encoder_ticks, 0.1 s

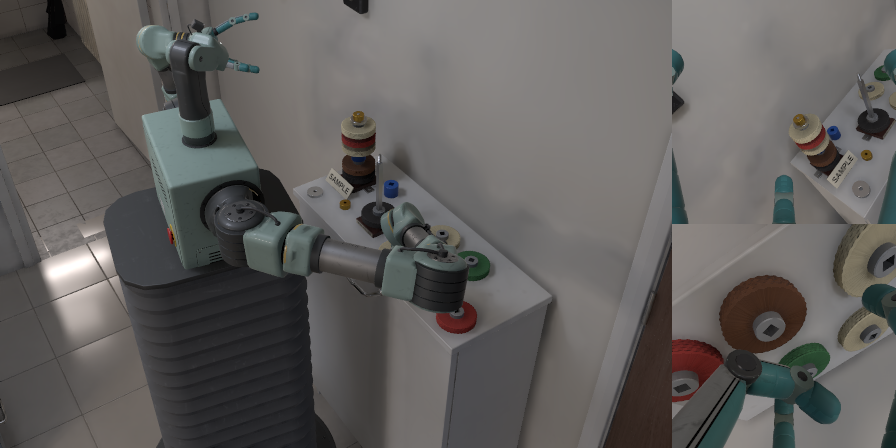R joints 93 47 -114 129 -140 62 -147, 445 -138 72, 31 30 -90, 66 61 43, 92, tips 0 27 99, 58 34 147, -58 34 146. L joints 13 49 90 142 -103 124 -118, 239 381 422, 88 -47 -7, -47 -88 1, 142, tips 0 82 147, 71 -41 147, -71 -41 147. Torso joints 454. Base. Camera -183 -1300 1307, 27 72 -64, 93 -37 -2
3101,2585,752,3513,457,2756,373,92,0,27,99,58,34,147,-58,34,146,2197,2604,3068,3660,879,3463,710,142,0,82,147,71,-41,147,-71,-41,147,454,0,0,2048

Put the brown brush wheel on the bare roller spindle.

3099,2619,738,3498,470,2738,342,92,0,28,101,58,34,147,-59,33,146,2196,2604,3067,3659,878,3463,709,142,0,82,147,71,-41,147,-71,-41,147,454,0,0,2048
